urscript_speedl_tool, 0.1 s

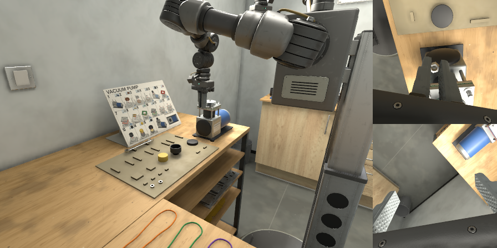R 376 -88 1179, -1 100 0, -91 -1 -41, 110. L 75 250 956, 0 100 0, -58 0 82, 12. Base. Camera 444, 0 34 94, 100 0 0

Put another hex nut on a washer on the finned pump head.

speedl(in_tool([0.000, 0.000, 0.000, 0.00, 0.00, 0.00]), a=5) # right
rq_move(0) # right
speedl(in_tool([-0.180, 0.183, -0.121, 0.01, -0.01, 0.60]), a=5) # left
rq_move(236) # left
set_base([0.000, 0.000, 0.00])
